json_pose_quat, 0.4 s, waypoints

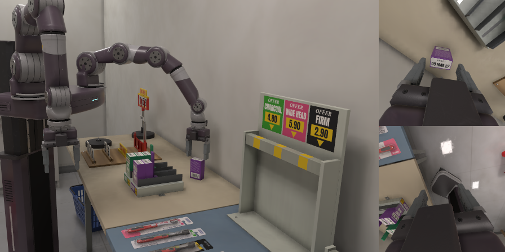R 280 -319 197, 0 1 -100, -74 -67 0, 79. L 558 245 109, 1 0 -100, -97 24 -1, 79. Base. Camera 978 -1197 570, -30 93 -21, 95 31 3
{"right": {"position": [0.280, -0.319, 0.197], "rotation": [0.004, -0.914, 0.405, 0.003], "gripper": 0.079}, "left": {"position": [0.558, 0.245, 0.109], "rotation": [0.003, -0.614, 0.789, -0.002], "gripper": 0.079}, "base": [0.000, 0.000, 0.000]}

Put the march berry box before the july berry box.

{"left": {"position": [0.559, 0.245, 0.053], "rotation": [0.003, -0.611, 0.792, -0.002]}, "base": [0.000, 0.000, -0.001]}
